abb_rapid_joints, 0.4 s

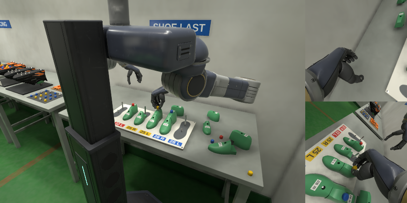R joints 19 73 -95 100 89 -54 -28, 328 88 97, 0 0 -100, -25 97 0, 9, tips 16 35 124, 21 60 125, 4 58 125, -12 55 122, -28 57 109. L joints 97 86 -93 107 93 -51 -13, 421 382 155, 0 0 -100, -94 34 0, 60, tips 15 -9 125, 21 -84 125, 4 -84 125, -12 -85 122, -28 -87 109. Torso joints 592. Base. Camera -311 -438 545, 67 59 -45, 66 -75 0
T_ROB_R: MoveAbsJ [18.5,73.5,-94.9,99.8,88.8,-54.1,-27.5], vmax, fine, tool0;
T_ROB_R: g_MoveTo 9.3;
T_ROB_R: Set_thumb [16.2,35.0,123.9];
T_ROB_R: Set_index [20.8,60.3,125.3];
T_ROB_R: Set_middle [4.2,58.2,124.6];
T_ROB_R: Set_ring [-12.5,54.5,121.6];
T_ROB_R: Set_little [-27.6,56.5,109.1];
T_ROB_L: MoveAbsJ [96.7,86.2,-93.4,106.5,92.9,-51.5,-12.7], vmax, fine, tool0;
T_ROB_L: g_MoveTo 60.2;
T_ROB_L: Set_thumb [15.1,-9.2,124.5];
T_ROB_L: Set_index [21.3,-84.5,125.3];
T_ROB_L: Set_middle [3.8,-84.3,125.4];
T_ROB_L: Set_ring [-12.5,-84.9,121.6];
T_ROB_L: Set_little [-27.6,-87.3,109.1];
Set_torso [591.5];
Set_base [0.0,0.0,0.0];

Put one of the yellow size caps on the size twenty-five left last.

T_ROB_R: MoveAbsJ [18.5,72.9,-95.2,99.4,88.9,-54.1,-28.5], vmax, fine, tool0;
T_ROB_R: g_MoveTo 0.0;
T_ROB_R: Set_thumb [16.3,43.4,121.3];
T_ROB_R: Set_index [20.5,53.9,123.3];
T_ROB_R: Set_middle [4.7,55.0,123.7];
T_ROB_R: Set_ring [-12.5,54.9,121.7];
T_ROB_R: Set_little [-27.5,56.7,109.2];
T_ROB_L: Set_thumb [15.2,-8.6,124.6];
T_ROB_L: Set_index [21.3,-84.7,125.3];
T_ROB_L: Set_middle [3.8,-84.5,125.4];
T_ROB_L: Set_ring [-12.5,-85.2,121.6];
T_ROB_L: Set_little [-27.3,-86.7,108.8];
Set_base [0.1,0.1,0.0];
